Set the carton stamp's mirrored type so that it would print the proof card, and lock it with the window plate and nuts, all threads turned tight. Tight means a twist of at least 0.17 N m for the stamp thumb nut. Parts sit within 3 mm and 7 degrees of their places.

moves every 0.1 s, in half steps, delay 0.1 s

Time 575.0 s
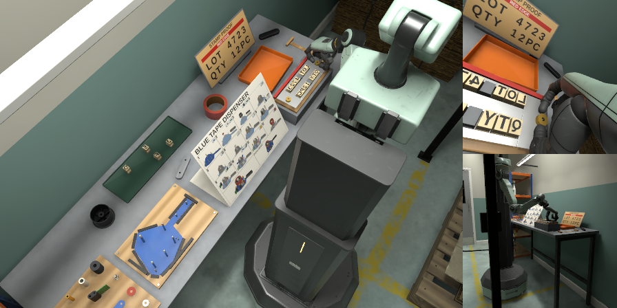C560 R586838561500600500439500579011t519534628i526575629m508554576r486550568e597807459

Ri500502501
Rt504500501i497502501m499499513r500498512
R500502500500496500500t504502500i497499500r500498511
R500502500500476500500t503506498i498495498m500500506r500500505
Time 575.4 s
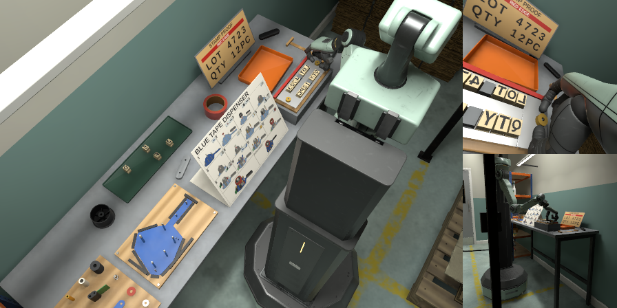C560 R586838561500600500438500579014t521532629i525578630m508552584r487548575e597806459

R500502500500452500500t501508498i500493498m501500496r500500496
R500502502500434500500i501496499m500500496r500500496
R500500502500424500500t500497502i499505503m500500503r500500504
R500500502500428500500t499496502i499506503m500500506r500500506
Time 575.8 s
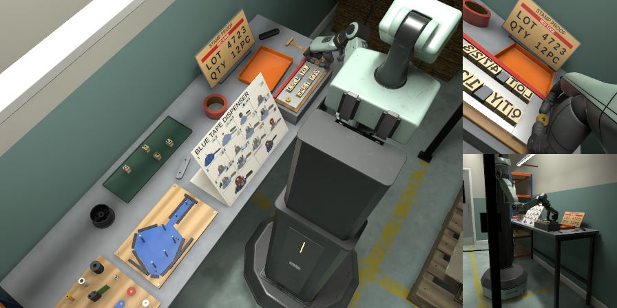C560 R586838561500600500413500549007t524537627i524574629m508552584r487549574e599802466

R500500502498440500500t499500500i500500501r500500504
R500502500498464500500t500510496i501490497m500500499r500500498
Rt501518492i503483492m500500496r500500496
Rt502518492i503484492
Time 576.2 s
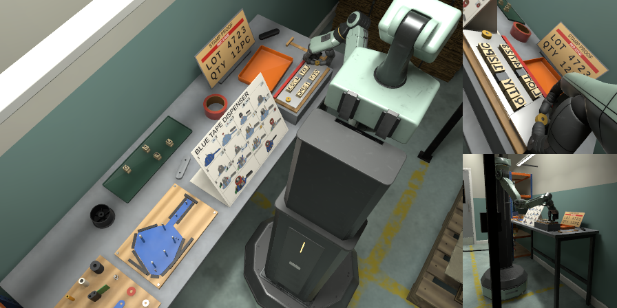C560 R586838561500600500401500514006t523538628i524573629m508552588r487549578e602793478

R500500498500504500500t502519492i503483492m500500496r500500497
R500500500500526500500i503483491m500500496r500500497
R500502500500550500500m500500496r500500497
R500502500500570498500i504482490m500500496r500501497
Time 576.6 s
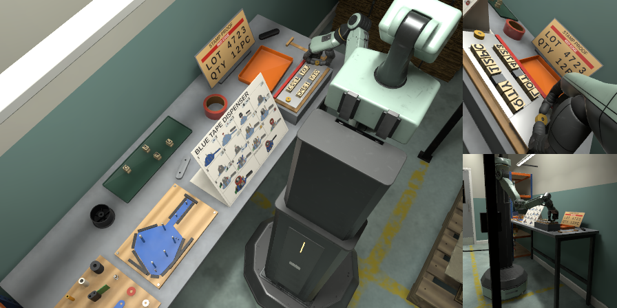C560 R586838561500600500404500527005t522539628i524573630m508552582r487549574e601795476

R500502500500580498500
R500502500500572500500m500500496r500501497
R500502500500560500500
R500504500500536498500m500501498r500501497
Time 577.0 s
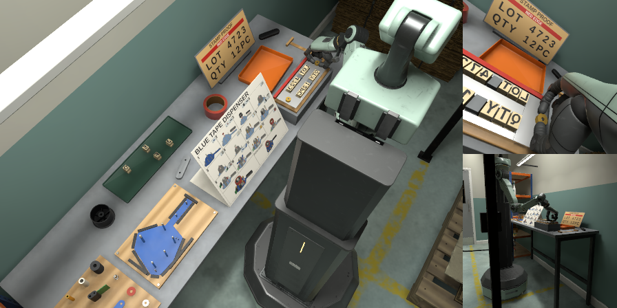C560 R586838561499600500431500572005t520539628i527573630m508552578r486550570e598804463

hold
Rt507518491m500502499r500502499
hold
Rt505514493i500485492
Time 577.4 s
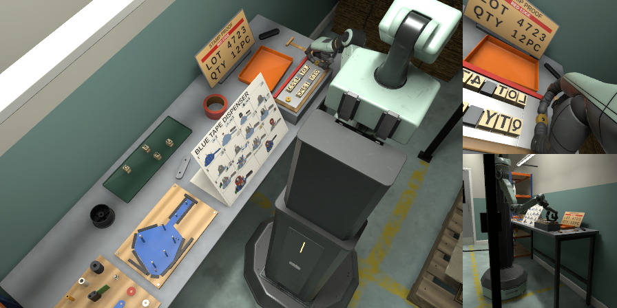C560 R586838560500600500438500578006t519539628i527573630m508554576r486552568e597807459

Rt502505498i500495498m500499500r500499500
R502502502t499500500i501500500m500499501
Rt500499500i501501500
hold
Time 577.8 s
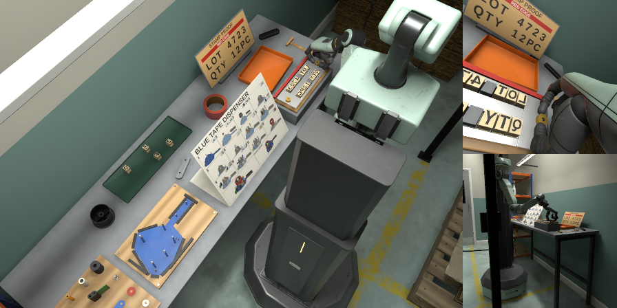C560 R586838561500600500438500578007t519538629i527573630m508554576r486551568e597807459

Rt500499500i500502500
Rt500497500i500504500
Rt500497500
Rt500497500i500503501
Ri500502501
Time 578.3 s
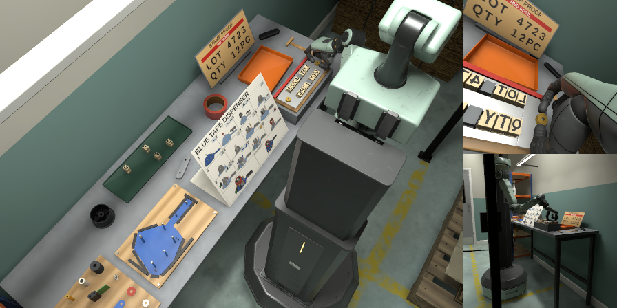C560 R586838561500600500438500579011t519535628i527577630m508553576r486551568e597807459

Rt499500500i500502501
R498502500t500502500
R498502500500496500500
R500502500500476500500
R500502500500454500500
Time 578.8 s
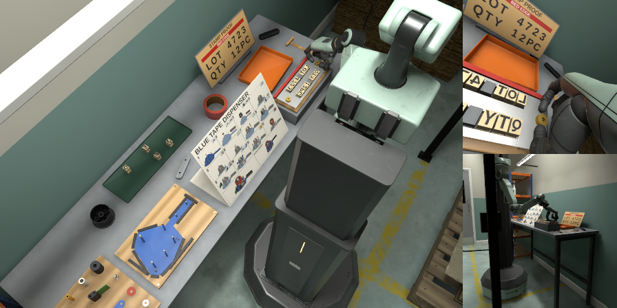C560 R586838561500600500437500578012t519535628i527578630m508553576r486551568e597806459

R500502502500434500500
R500502502498422500500i500500501
R500502500498428500500
R500502498498440500500t503501500i496500501m500499513r500497512
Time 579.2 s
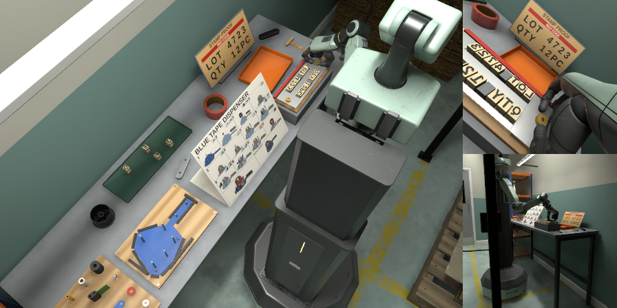C560 R586838561500600500409500541012t519535628i527578630m508553576r486551568e600799471

R500502498500466500500t504500500i497497501
Rt503500500i498496501r500499509
Ri500496501
R502502500i500496500
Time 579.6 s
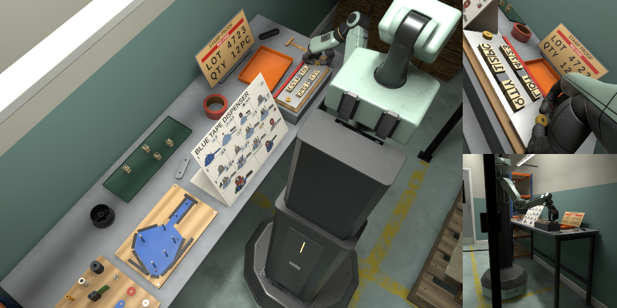C560 R586838561500600501401500514010t522535628i524575630m508552589r487548579e601793478

Ri500496500
Ri500501500
R502502500500500500500t501508498i501494498m500500499r500500498
Rt501515494i502488494m500500496r500500496
Rt502520491i504482490
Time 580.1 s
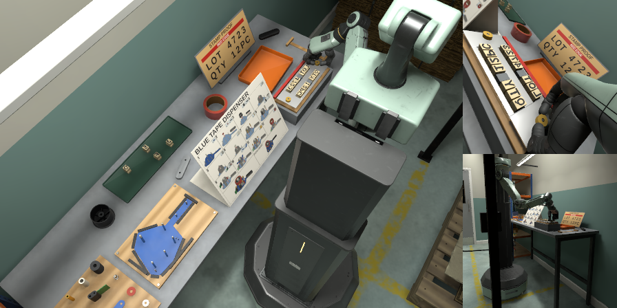C560 R586838561500600500401500514007t523536628i524572630m508552589r487548579e601793478

R502502502500506500500m500500496r500500496
R502502502500526500500t502520490i504481489m500500496r500500497
R502502502500550500500m500500496r500500497
R502502502500570500500m500500496r500501497
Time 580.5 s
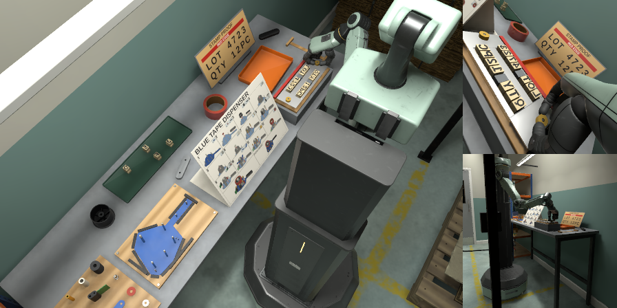C560 R586838560500600500402500522006t521537629i524572630m508553584r487548574e601795476

R504502502500580500500
R504502502500574500500t506519490m500500496r500501497
R504502502500560498500
R504502502500536498500i503481490m500501497r500501497
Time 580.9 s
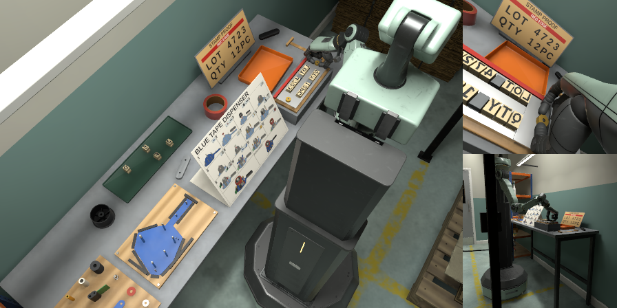C560 R586838560500600500423500564005t519538628i525572630m508553580r487549571e598805463

hold
hold
R506502501t506515493i503486493r500501499
R506502501500502500500t502505498i501495498r500500501
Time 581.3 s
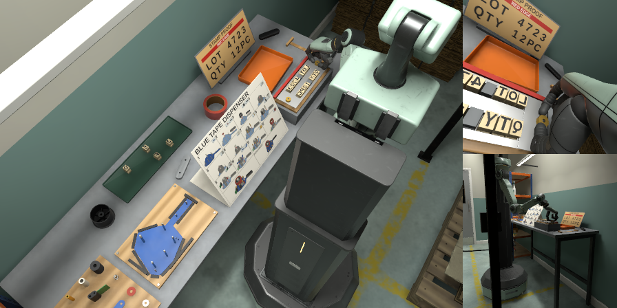C560 R585838561500600500438500578006t519538628i524572630m508554576r487551568e596806459

Rt500499500i500501500
Rr500499501
Ri499501500
Rt500499500i499501500
Rt500496500i499503500
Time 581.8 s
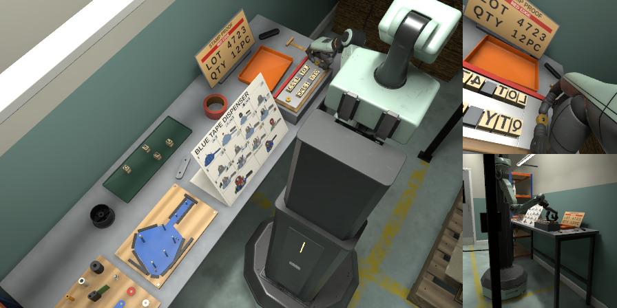C560 R586838560500600500438500579008t519537628i524573630m508554576r487550569e597807459

Rt500495501i500504501
Rt500496500i499504501
Rt500497500
R498502500
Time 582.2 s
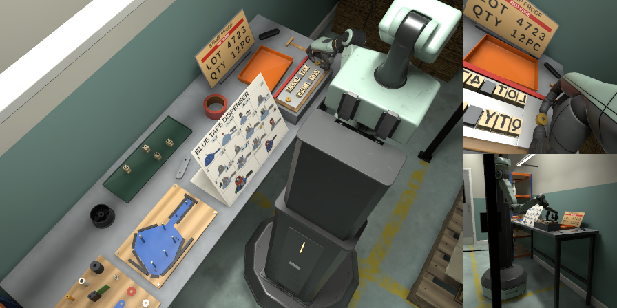C560 R586838561500600500438500579014t519532628i524576630m508554576r487550569e597807459

Rt500501500
R498502502500496500500t503501500i499503501m499499514r500498511
R498502502500476500500t504502500i500502501
R498502500500452500500t503502500i500498500m500500509r500500507
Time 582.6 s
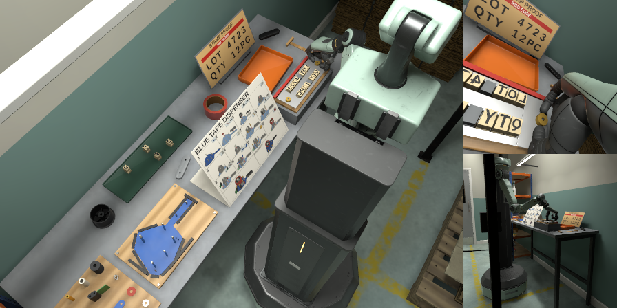C560 R586838561500600500436500577014t520532628i523577630m508552584r487548575e597806459

R498502500500434500500t502505498i501494498m500501497r500501498
R500502502500424500500t501506498i501494498m500500496
R500500502500428500500t500504499i500498499m500500496r500500496
R500498500500440500500t499504500i500496500m500500496r500500497
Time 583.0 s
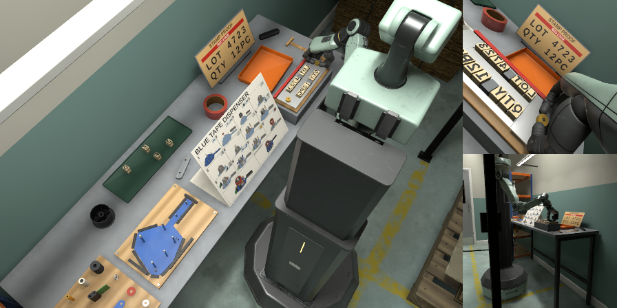C560 R586838561500600500409500542008t523536627i524573628m508553585r487549576e600800470

R502498500500466500500t500509497i502490497r500500497
R500500502498488500500t500516493i503484493m500500496r500501497
R500500502t500516492i503484491m500500496r500501497
R500500502500504500500t500519491i504481490r500501497
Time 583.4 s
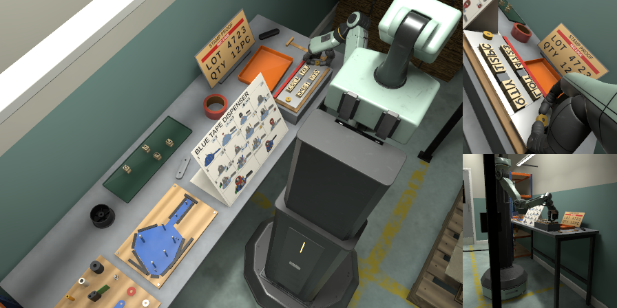C560 R586838560500600500401500514006t524538628i524572629m508553581r487549572e601793478

R502502502500526500500i504481490m500501497r500501497
R502502502500550500500
R502502504500570500500r500501498
R504502504500580500500
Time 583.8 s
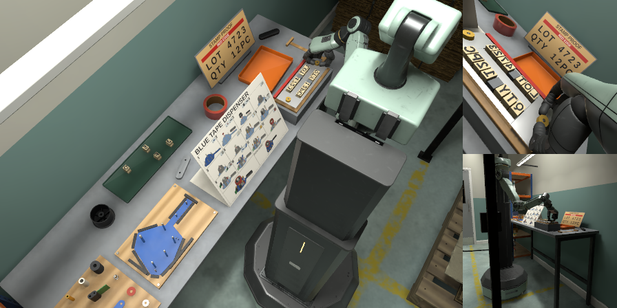C560 R586838560500600500405500532006t521538628i524572630m508554577r487551568e601798473

R506502505500574500500
R506502505500560500500
R508502505500536500500
hold
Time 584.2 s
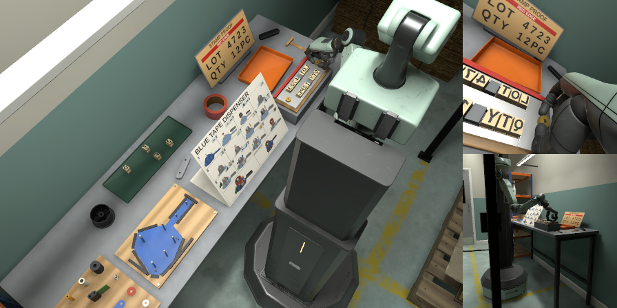C560 R585838560500600500434500575006t517538628i524572630m508554576r487551567e597806460

hold
Rt507515493i503486493
Rt502505498i501495498
Rt499500500i499500500
Rt499499500i499501500
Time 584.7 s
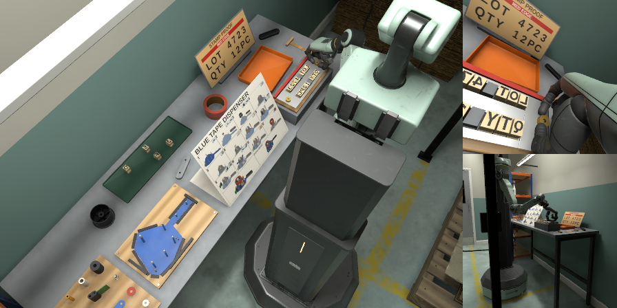C560 R585838560500600500438500578006t518538628i525571630m508554576r487551567e596807459

Rt499498500i499501500
Ri500501500
R504502502t499497500i499503500
Rt500496500i499504500
